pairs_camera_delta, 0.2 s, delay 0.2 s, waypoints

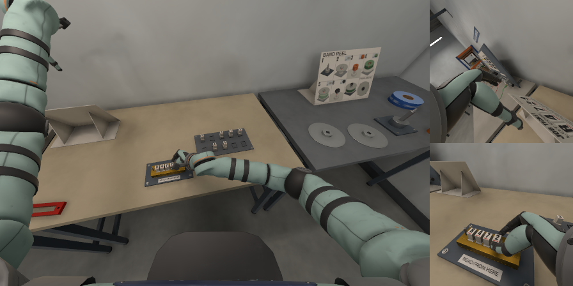R -178 91 603, -67 57 47, -19 -75 63, 7, tips 13 25 104, 13 51 105, 6 38 53. L -577 -266 475, -29 45 84, 95 24 20, 81, tips 13 10 103, 18 -89 104, 3 -89 105. Base. Head 0 47. Camera 1428, 0 -64 -77

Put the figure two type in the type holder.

R: position x=+0 y=+3 z=+4 grip=-7 thumb thumb_x=+2 thumb_y=+7 thumb_z=-2 index index_x=+1 index_y=-6 index_z=-2 middle middle_x=+0 middle_y=+0 middle_z=+0 | L: position x=+0 y=+0 z=+0 rotation rx=+0.0 ry=+0.0 rz=+0.0 thumb thumb_x=+0 thumb_y=+0 thumb_z=+0 | base forward=+0 left=+0 turn_left=+0.0
